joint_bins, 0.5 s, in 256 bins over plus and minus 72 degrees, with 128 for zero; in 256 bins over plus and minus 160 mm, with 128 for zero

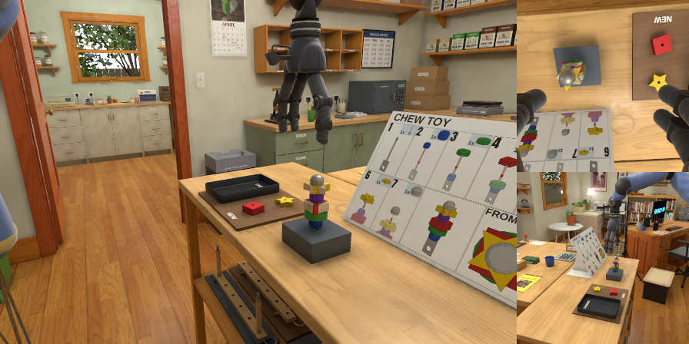R joints -12 127 13 117 -70 30 76, 584 -544 249, 0 0 -100, 58 81 0, 125, tips 0 -76 177, 15 72 178, -15 72 178. Torso joints 631. Base. Camera -42 -854 354, 79 54 -28, 56 -83 -2

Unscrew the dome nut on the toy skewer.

136 125 117 131 130 124 212 155 128 137 128 128 114 128 128 114 128 128 128 128 128
